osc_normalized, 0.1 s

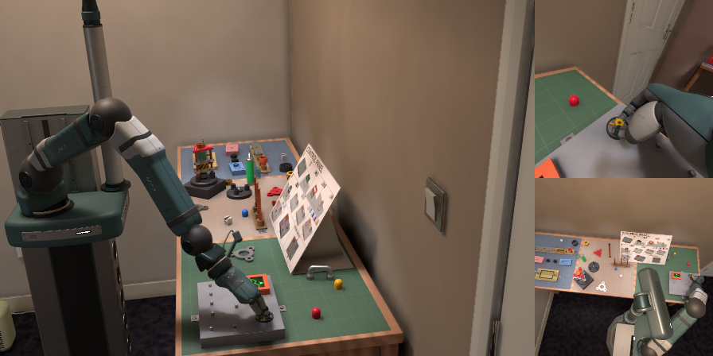R 431 554 49, -17 44 -88, 93 36 0, 4, tips 15 33 124, 16 60 124, 7 44 67. Base. Camera 1631 442 867, -93 10 -36, 13 99 -4

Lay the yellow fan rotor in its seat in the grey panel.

[-0.002, -0.001, 0.002, -0.020, -0.009, 0.021, 1.00, 0.000, 0.000, 0.000, 0.000, 0.000, 0.000, 0.000, 0.000, 0.000, 0.000, 0.000, 0.000]
